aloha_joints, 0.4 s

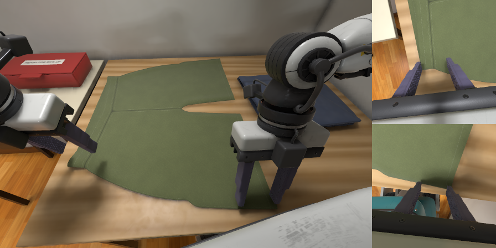R joints 133 54 -125 141 -53 74 -96, 196 -188 818, -34 7 -94, -22 -98 1, 62. L joints 105 50 -88 128 93 -89 63, 395 164 854, 23 -6 -97, -25 -97 0, 62. Torso joints 195. Base. Head -16 50. Camera 144 -21 1160, 62 -18 -77, -27 -96 0
[1.832, 0.880, -1.540, 2.228, 1.631, -1.545, 1.100, 0.48, 2.313, 0.942, -2.186, 2.463, -0.917, 1.298, -1.683, 0.48, 0.195, 0.000, 0.000, 0.000, -0.278, 0.872]

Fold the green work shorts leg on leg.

[1.755, 0.907, -1.576, 2.254, 1.540, -1.477, 1.007, 0.48, 2.262, 0.939, -2.197, 2.471, -0.969, 1.268, -1.671, 0.48, 0.196, 0.000, 0.000, 0.000, -0.278, 0.872]
